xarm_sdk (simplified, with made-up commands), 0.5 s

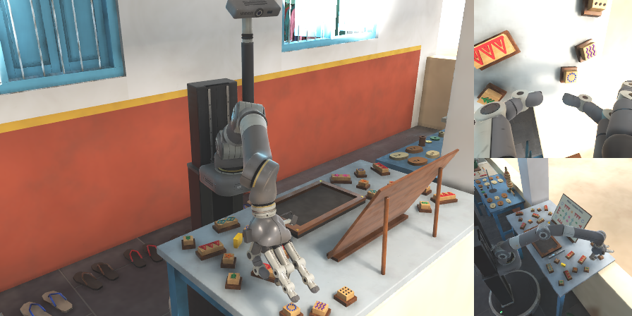R 784 -307 959, 23 -2 -97, 97 6 23, 33, tips 0 -29 158, 30 123 158, 0 27 160, -30 123 158. Base. Camera 1534 -842 1652, -80 47 -36, 51 86 -2
arm.set_servo_cartesian([784.2, -306.9, 959.1, 166.5, 2.0, 93.0])
arm.set_gripper_position(181)
arm.move_thumb(0.0, -29.2, 157.9)
arm.move_index(30.3, 123.3, 158.3)
arm.move_middle(0.0, 26.6, 159.8)
arm.move_ring(-30.3, 123.3, 158.4)
base.move(0.0, 0.0, 0.0)

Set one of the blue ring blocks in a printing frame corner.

arm.set_servo_cartesian([839.9, -289.5, 954.8, 166.2, 11.9, 92.0])
arm.set_gripper_position(182)
arm.move_thumb(0.0, -29.2, 157.6)
arm.move_index(30.3, 124.5, 157.5)
arm.move_middle(0.0, 26.8, 159.7)
arm.move_ring(-30.3, 124.5, 157.5)
